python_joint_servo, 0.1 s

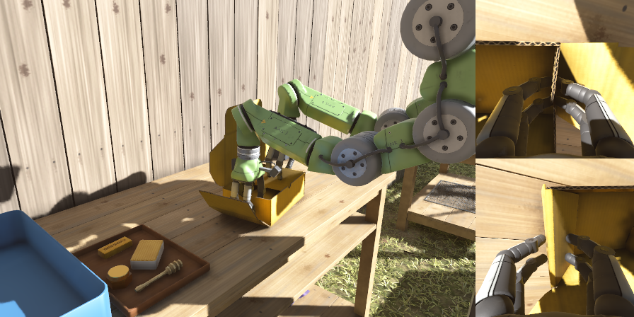R joints -7 -9 54 65 140 133 51, 510 -102 64, 6 16 -98, -2 99 16, 30, tips 18 -21 147, 18 26 148, -18 25 148, -18 -21 146. L joints -11 -12 60 55 47 -130 -32, 491 118 35, 0 0 -100, -1 100 0, 0, tips 17 4 145, 18 -9 143, -18 -7 143, -18 7 143. Torso joints 715. Base. Camera 30 887 480, 51 -80 -32, -84 -54 0
right.servo_j([-0.130, -0.155, 0.937, 1.138, 2.452, 2.315, 0.885])
right.gripper.move(0.030)
right.move_thumb(0.018, -0.021, 0.147)
right.move_index(0.018, 0.026, 0.148)
right.move_middle(-0.018, 0.025, 0.148)
right.move_ring(-0.018, -0.021, 0.146)
left.servo_j([-0.191, -0.214, 1.051, 0.968, 0.821, -2.268, -0.552])
left.gripper.move(0.000)
left.move_thumb(0.017, 0.004, 0.145)
left.move_index(0.018, -0.009, 0.143)
left.move_middle(-0.018, -0.007, 0.143)
left.move_ring(-0.018, 0.007, 0.143)
torso.move(0.715)
base.move(0.000, 0.000, 0.000)

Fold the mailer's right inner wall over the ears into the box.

right.servo_j([-0.209, -0.292, 0.848, 1.384, 2.488, 2.014, 1.104])
right.gripper.move(0.027)
right.move_index(0.018, 0.022, 0.147)
right.move_middle(-0.018, 0.023, 0.147)
right.move_ring(-0.018, -0.020, 0.146)
left.servo_j([-0.190, -0.206, 1.033, 0.964, 0.811, -2.251, -0.563])
left.move_thumb(0.018, -0.009, 0.138)
left.move_index(0.018, 0.004, 0.138)
left.move_middle(-0.018, 0.004, 0.138)
left.move_ring(-0.018, -0.004, 0.138)
